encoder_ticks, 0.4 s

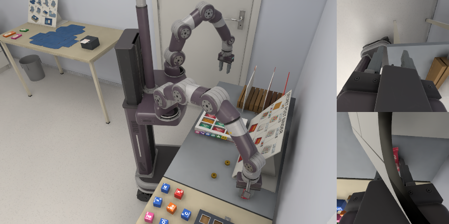R joints 42 54 10 74 0 42 -127, 430 -521 16, 1 0 -100, 100 -8 1, 32. L joints 30 17 32 97 1 34 26, 381 369 82, 0 0 -100, 84 -55 0, 46. Torso joints 620. Base. Camera 211 -1128 1016, -12 74 -66, 99 11 -5
2527,2661,2160,2886,2051,2528,598,32,2386,2240,2414,3156,2054,2432,2349,46,620,0,0,2048

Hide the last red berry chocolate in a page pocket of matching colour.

2544,2512,2175,3013,2042,2572,438,29,2386,2241,2414,3155,2055,2432,2348,46,620,0,0,2048
